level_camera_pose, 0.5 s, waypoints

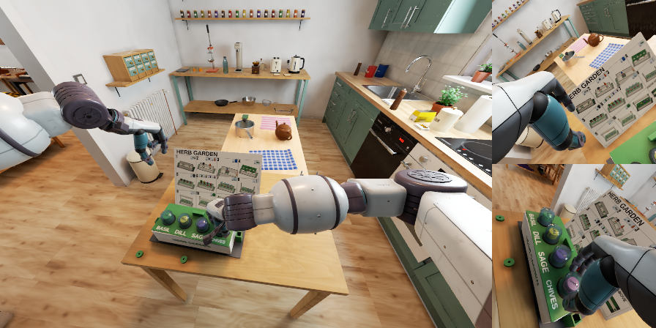R -98 585 322, 0 100 0, -57 0 82, 53, tips 21 21 154, 34 94 155, 9 94 155. L -329 368 485, 0 100 0, -32 0 -95, 31, tips 21 -21 154, 22 -91 155, 8 -55 92. Base. Camera 713, 0 65 76, 100 0 0
R476646330500600500443500582053t500500500i500500500m500500500 L418592371500600500468500405031t500500500i500500500m500500500 B500500500

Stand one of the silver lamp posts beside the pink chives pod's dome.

Rt500499500 L418592371500600500468500405022t500493500i500505500m500500501
